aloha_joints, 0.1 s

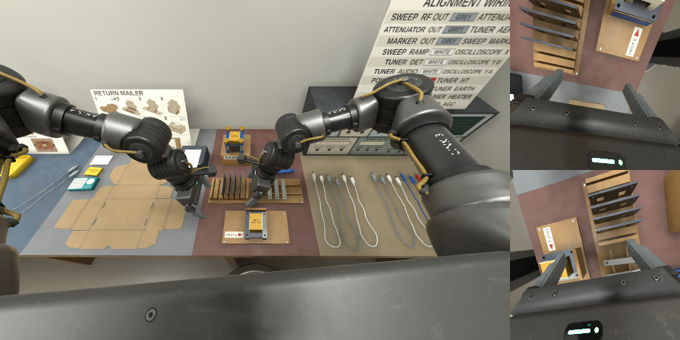R joints 88 18 -109 112 -48 -11 93, 440 -11 115, 3 40 -92, 100 -8 0, 110. L joints 100 28 -122 125 -50 -8 86, 405 151 124, -2 -21 -98, -100 8 0, 110. Torso joints 787. Base. Head -4 54. Camera 124 -6 673, 58 -4 -81, -8 -100 0
[1.737, 0.493, -2.133, 2.187, -0.877, -0.137, 1.504, 1.00, 1.542, 0.308, -1.910, 1.953, -0.836, -0.191, 1.632, 1.00, 0.787, 0.000, 0.000, 0.000, -0.077, 0.944]

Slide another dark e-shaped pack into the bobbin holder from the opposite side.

[1.741, 0.494, -2.132, 2.188, -0.878, -0.133, 1.506, 1.00, 1.495, 0.319, -1.880, 1.816, -0.714, -0.127, 1.485, 1.00, 0.785, 0.000, 0.000, 0.000, -0.077, 0.944]
